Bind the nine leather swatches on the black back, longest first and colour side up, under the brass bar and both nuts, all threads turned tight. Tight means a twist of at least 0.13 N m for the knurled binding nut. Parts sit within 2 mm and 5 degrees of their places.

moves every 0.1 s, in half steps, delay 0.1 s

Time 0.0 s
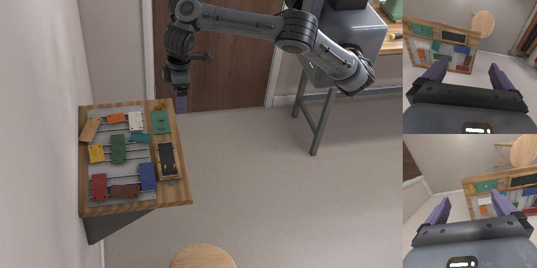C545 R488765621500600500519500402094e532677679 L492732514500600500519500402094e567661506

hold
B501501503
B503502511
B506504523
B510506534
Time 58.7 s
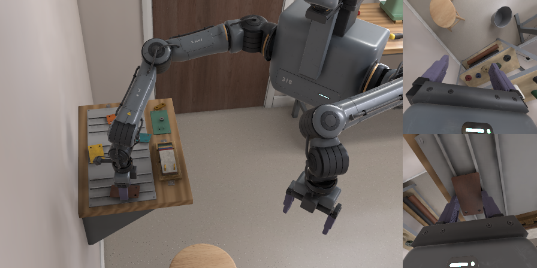C545 R446830501499600500500500600053e472725561 L573732409500600500583500445094e632661458

R502470502
R509450507500504500500
R522440520500512500500
R540450536500532500500
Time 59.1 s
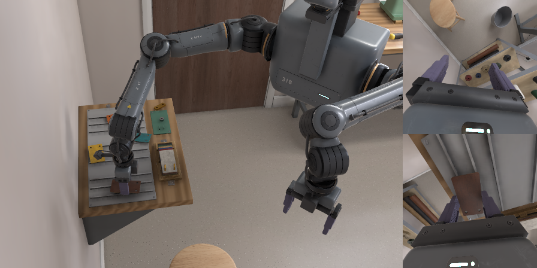C545 R448820503499600500505500600053e470720567 L573732409500600500583500445094e632661458

R555470549500552498500e485484566
R562486552500564498500
R558494550502570498500
R555498549502574498500
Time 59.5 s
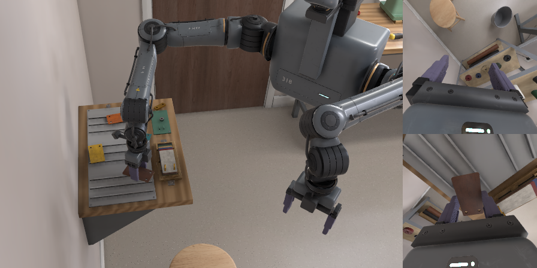C545 R460816514499600500548500588053e467718581 L573732409500600500583500444094e632661458

R555498547500574500500
R555500549500574500500
R557500548500574498500
R555500549500566498500
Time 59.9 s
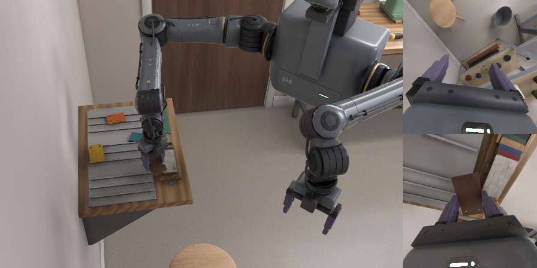C545 R473815525500600500588500548053e467720593 L573732409500600500583500445094e632661458

R551500545502554500500e504500534
R540500534502538500500e502498524
R526500521500522500500e502496516
R515500512500510498500
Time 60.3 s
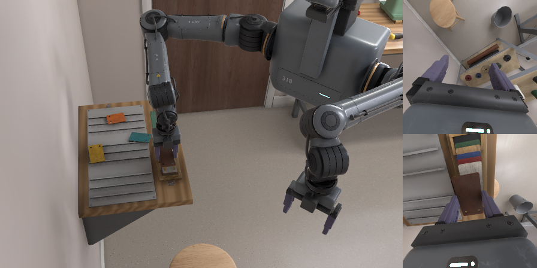C545 R482816533499600501598500520053e468720599 L573732409500600500583500445094e632661457

hold
R500500500
hold
hold
R500506500500500502500
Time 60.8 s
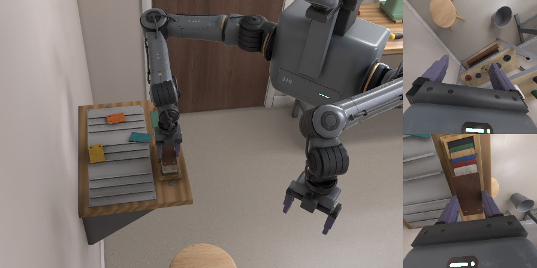C545 R482815533500600500598500519053e468720599 L573732409500600500583500445094e632661457

R500510500
R500512500
R500512500
R500518500
